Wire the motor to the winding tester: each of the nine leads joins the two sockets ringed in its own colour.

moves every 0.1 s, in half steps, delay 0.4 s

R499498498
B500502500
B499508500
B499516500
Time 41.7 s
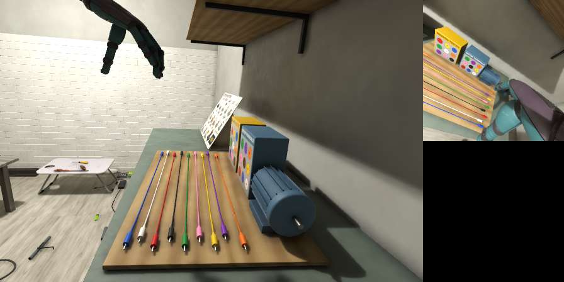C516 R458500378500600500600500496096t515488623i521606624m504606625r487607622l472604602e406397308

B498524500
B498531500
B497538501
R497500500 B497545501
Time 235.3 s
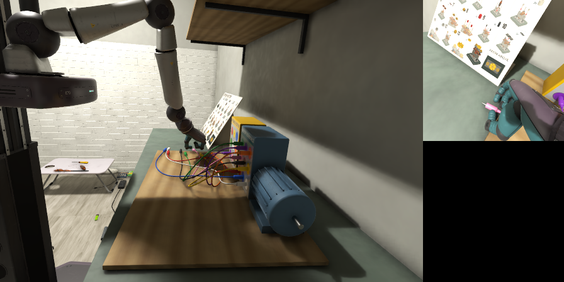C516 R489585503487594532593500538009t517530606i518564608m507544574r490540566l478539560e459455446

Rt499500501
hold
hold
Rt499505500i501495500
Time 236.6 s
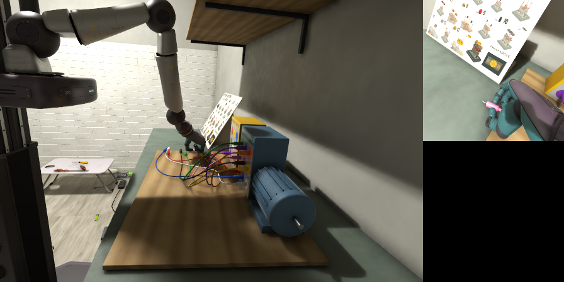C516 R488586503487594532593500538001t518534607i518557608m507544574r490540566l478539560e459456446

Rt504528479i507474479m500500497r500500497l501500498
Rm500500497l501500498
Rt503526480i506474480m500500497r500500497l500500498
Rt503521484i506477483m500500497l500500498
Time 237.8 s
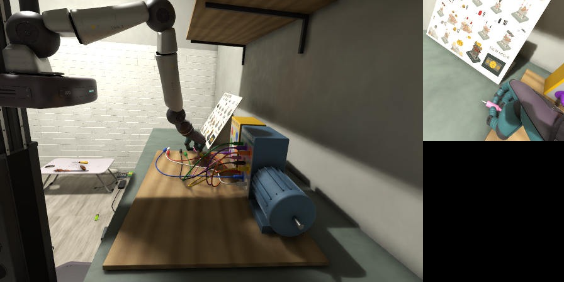C516 R488583502487594532593500538000t518537606i519557608m507544564r490541557l479540552e458453445

R516482445498560514500t502517489i504482487l500501500
R514486446498560514500t502520487i504480485
R515488451499560513500t503522484i505478482
R514490454499562513500t503520487i505480485
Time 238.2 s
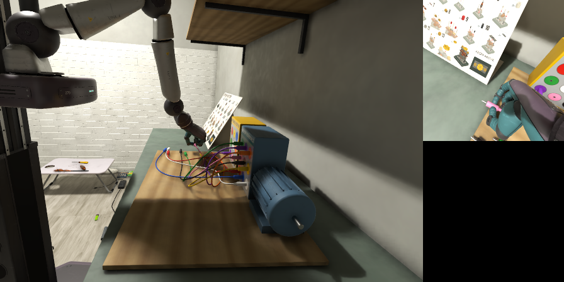C516 R490576493490594533598504517000t518536606i519557608m507545563r490542556l478541551e453442448

R515492455502562513500t503522484i505478482
R515494455502560513500t503525482i506476480
R515494455504560512500t504527479i507474477
R516496457504560512500t503525482i506476480
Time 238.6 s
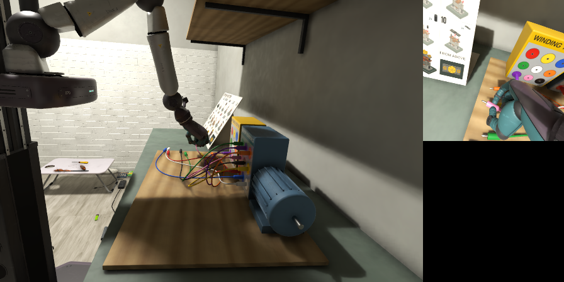C516 R493574483495593535596514476000t518536606i519557608m507545563r489543556l478542551e446438456

R517496459508562511500t504527479i507474477
R520496462510560510500e418570613
R523496460508560509500e430580595
R525498458508560509500t503524482i506475480
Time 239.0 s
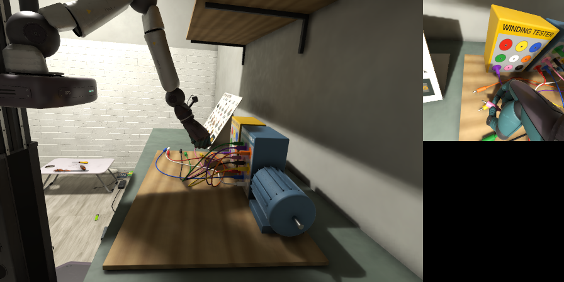C516 R496573476500593538582521447000t519537606i519557608m507545563r489543556l478542551e436439470

R528500456508562509500t503527479i507474477
R532502456510562508500
R541508454511560505500
R554516455512558504500
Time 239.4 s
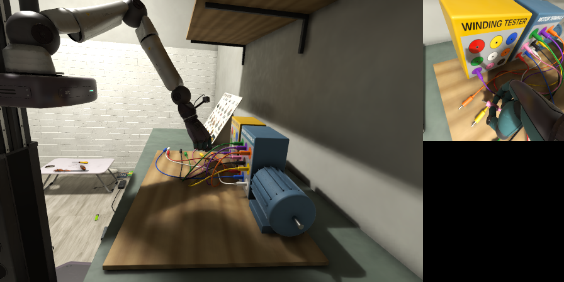C516 R500573470509591541555530422000t519537606i518557608m507545563r489543556l478542551e424451487

R559520462509546503500
R554520477506528501500
R538516488
hold
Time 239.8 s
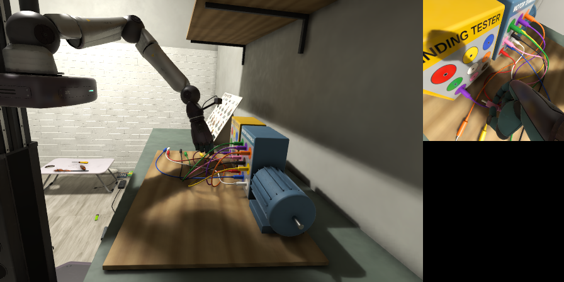C516 R509574462522588541518538409000t519537606i518557608m507545563r489543556l478542551e425463490

Rt503523483i506476480
R499498498t502520486i505479484m500501498r500501498l500501499
Rt502516490i504482488l500501498
Rt501512493i503486491l500500499
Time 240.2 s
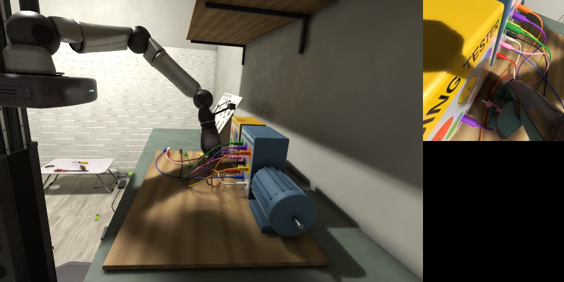C516 R517577459527588540506540409000t519537606i518557608m507545563r489543556l478542551e431470487

Rr500500501
Ri503486490m500499501l501499501
hold
hold
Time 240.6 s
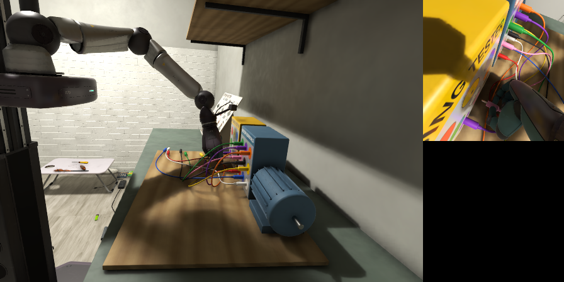C516 R517577459527588540506540409000t519536606i519556608m507546561r490544554l477543549e431470487

hold
hold
hold
R499498498
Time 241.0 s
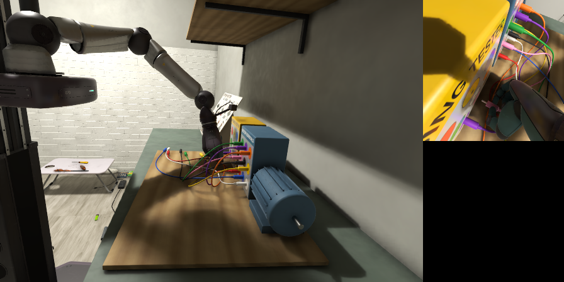C516 R517577459527588540506540409000t519536606i519556608m507545562r490544556l478542550e431470487

R505496497501496502500
R513496494502492503500
R515496494
R513496498
R509498499
R509498499
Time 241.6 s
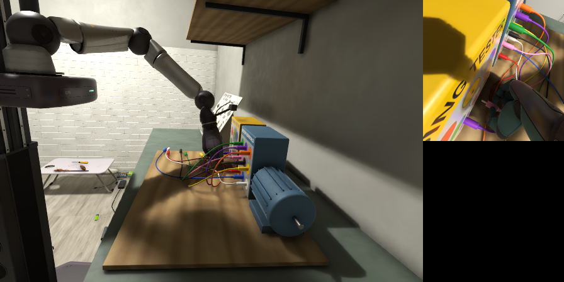C516 R518577458525588541508540409000t519536606i519556608m507545562r490544556l478542550e432469486

R509498499
R510498498e504516499
R506498498e503514500
hold
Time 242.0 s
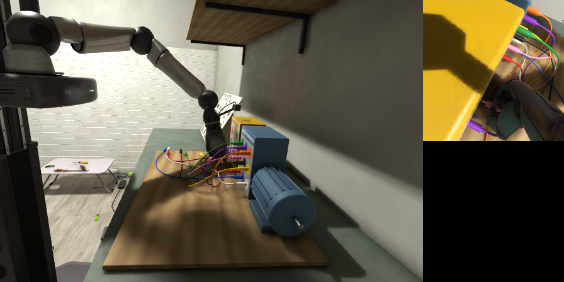C516 R520577458524588542509541409000t519536606i519556608m507545562r490544556l478542550e434470485

Rt502516491i504483488m500500501r500499500
Rt502519488i504481485
Ri504481486
Rt502515491i504484489r500500499
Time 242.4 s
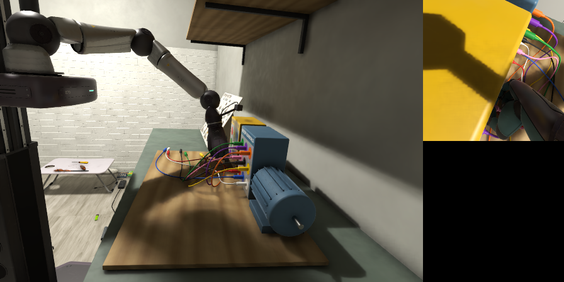C516 R522577458524588542509541409000t519536606i519556608m507545562r490544556l478542550e434471485

Rt501512493i503486491
hold
hold
hold
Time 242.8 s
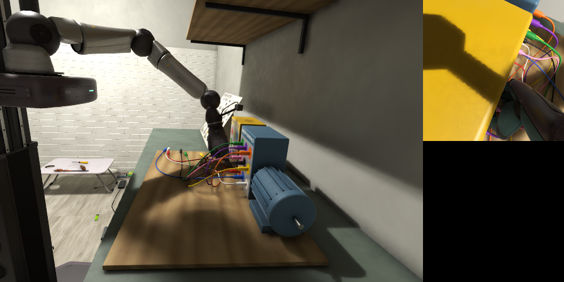C516 R522577459524588542509541409000t519536606i519556608m507545563r490543556l478542550e434471485

hold
hold
hold
hold
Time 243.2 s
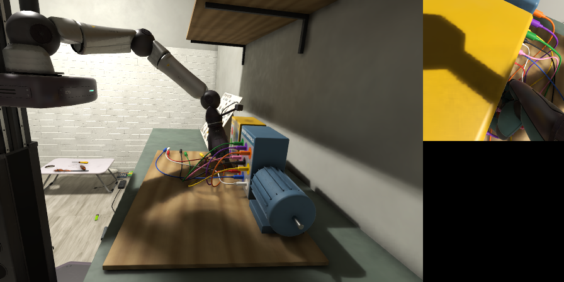C516 R522577458524588542509541409000t519536606i519556608m507545563r490543555l478542550e434471485

R503498498
R509498499
R513498498
R514498500t502516491i504484488r500500501l500500501
R517498500t503519489i504482486
R517498500t504522486i505479483
Rt505524484i506477481
Rt505527481i506475478
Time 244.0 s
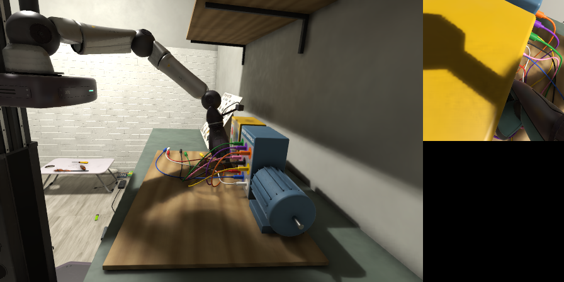C516 R523577458524588542509541409000t518536606i519556608m507545563r490543555l478542550e435472484

Rt505528480i507474477
hold
hold
R504498499t503515491i504485490
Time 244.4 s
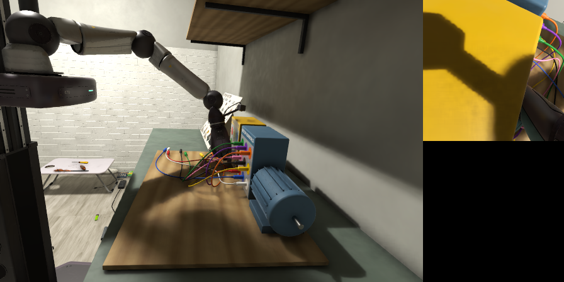C516 R524577459524588542509541409000t517536606i519556608m507545563r490543556l478542551e436473484

R500498497t500499500i500499500
R499498498t500498500i500502500
R496496498t500496500i499504500
R493494500501500502500t500494500i499508500m500499503r500499502l500499501
R487486499t500493500i499507500m500499507r500500504l501498505
R469472505500498500500t500497500m500498507r500499504l501499503
R448462509499492498500t500501500i500501500m499499507r500499503l501499506
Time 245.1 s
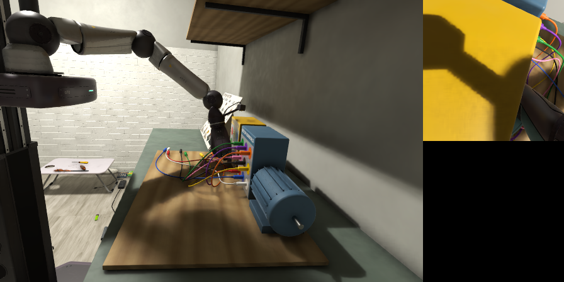C516 R525577458524588542509541409002t517534606i518557608m507545563r490543556l478542551e436472484

R429460520493474497500m499500505r500497504l501499504
R423466529489456495500r500498504
R425476533485442493500r500499504l500500502e447438518
R432484532484438491500m500500501l500500501
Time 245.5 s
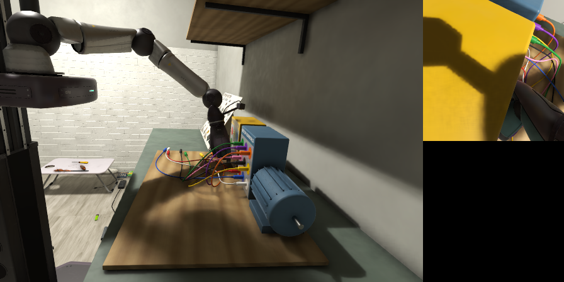C516 R522574459524588542509541409011t517528606i518564608m507543569r490542560l478540555e433467486

R438492531486436490500r500500502l500500501
R443496530488436489500
R446498528489436488500
R448498527488436486500
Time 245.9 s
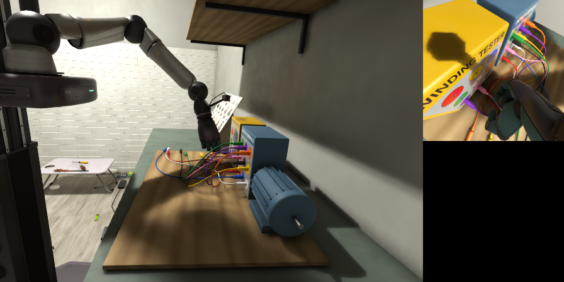C516 R508569464515590542535535413009t517530606i518564608m506543573r490540565l479539559e423455489

R452496529490436485500
R452496533491436484500
R451496539496436483500
R448500541497434482500
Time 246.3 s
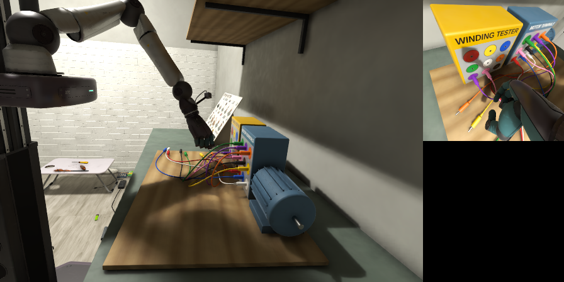C516 R498569470505592539568525431009t517530606i518564608m506543574r490540566l478539559e430438475

R446504542500434483500
R444510542502436482500
R437518549503438483500
R432526552504442485500
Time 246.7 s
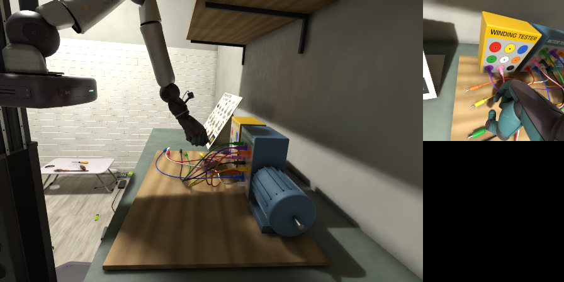C516 R489568475500594534591514461009t517530606i518564608m506543574r490540566l479539559e442432455

R445536543503460491500
R466538528504480495500
R486526512
R495512503
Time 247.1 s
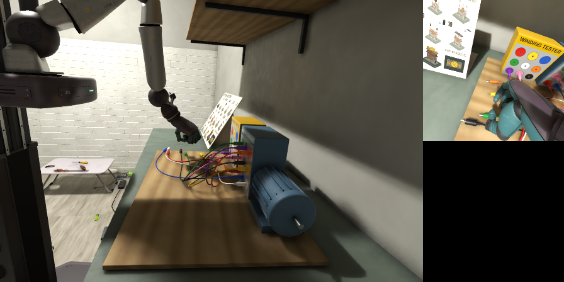C516 R479571483497594533600503500009t517530606i518564608m506543574r490540566l479539559e449437449

hold
hold
hold
hold
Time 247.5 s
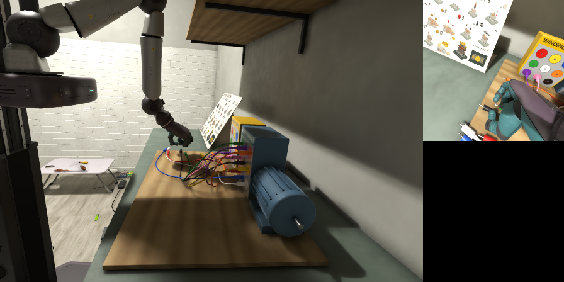C516 R474576489496594534599500513009t517530606i518564608m506543574r490540566l479539559e451443450

hold
R502518499
R504538499
R504542499498502501500e509542520
R502532499
R500518500
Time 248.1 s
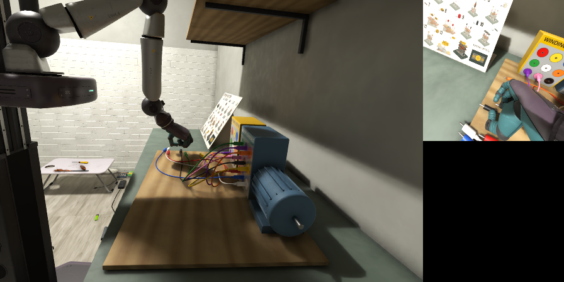C516 R474577489496594535599500513009t517530606i518564608m506543574r490540566l479539559e452443451

R499510498
R498506497
hold
hold
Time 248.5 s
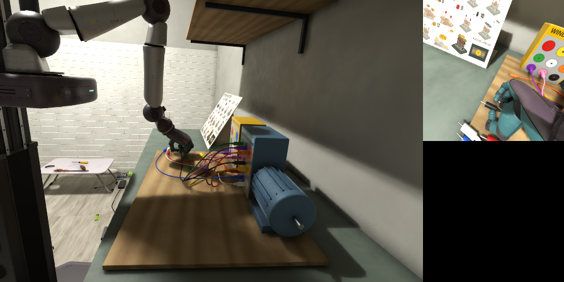C516 R475584489496594534599500512009t517530606i518564608m506543574r490540566l479539559e453449453

Rr500501501
hold
hold
hold
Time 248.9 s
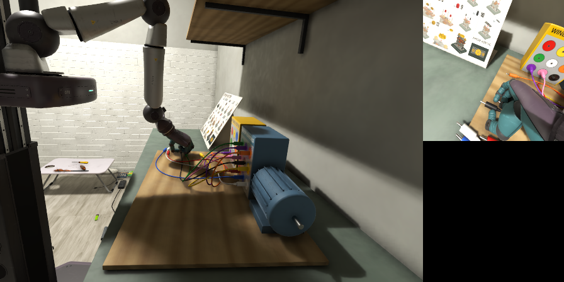C516 R475584489496594533599500512009t517530606i518564608m506543574r490540566l478539559e453449454

hold
hold
hold
Rr500500499
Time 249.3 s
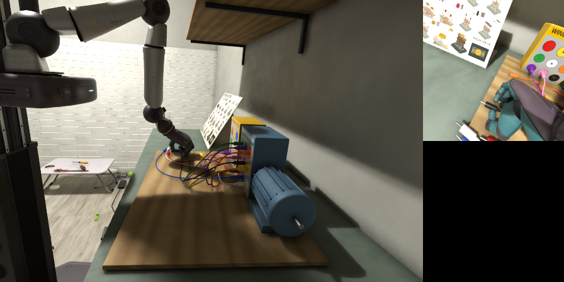C516 R475584489496594533599500512009t517530606i518564608m506543574r490541567l478539560e453449454

Rt500505500i500495500
hold
Ri500495500r500499500
Ri501495500
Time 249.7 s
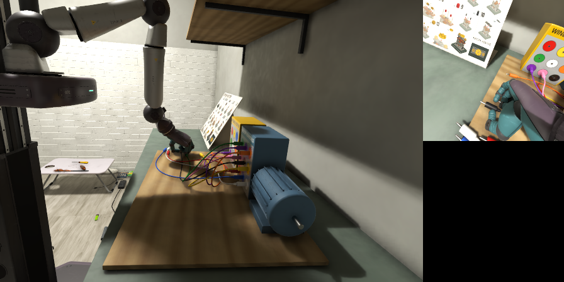C516 R475584489496594533599500512009t517530606i518564608m506543574r490541566l478539560e453449454

Ri501495500
Rt500498500i500498499
Rt502511493i502488492m500501499r500500498l501500499
Rt504522485i505480484m500500497r500500497l501500497
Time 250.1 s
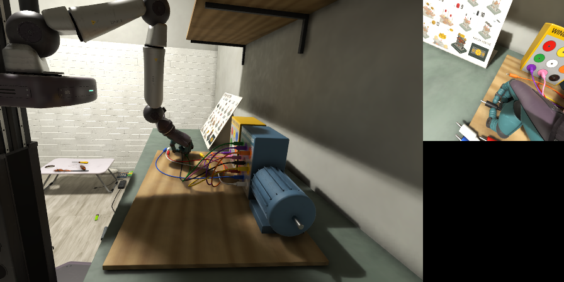C516 R475584489496594533599500512001t517535606i518559609m506543574r490540566l478539560e453449454

Rt504527480i506476480
Rm500500497r501500497l501500497
Rt504527481i507474478m500500497r500500497l501500498
Rm500500497l501500498
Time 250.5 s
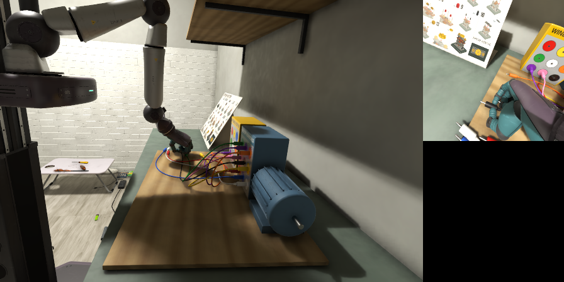C516 R475584489496594533599500512000t518536605i519557607m506543572r490540564l479539558e453449454

R494502499i507473477m500500497r500500497l500500498
R494496499m500500497r500501497l500500498
R497486495
R501464480m500500497r500501497l500501498
